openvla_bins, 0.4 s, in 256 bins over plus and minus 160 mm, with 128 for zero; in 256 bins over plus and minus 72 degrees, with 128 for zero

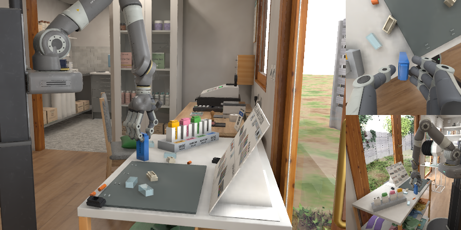R -128 83 1436, -3 99 14, -68 8 -73, 38, tips 0 -32 176, 30 29 178, 0 29 178, -30 29 178. Base. Camera 438, 1 -99 -17

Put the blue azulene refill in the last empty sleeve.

128 128 128 128 128 128 36 128 132 128 128 124 128 128 123 128 128 124 128 128 128 128
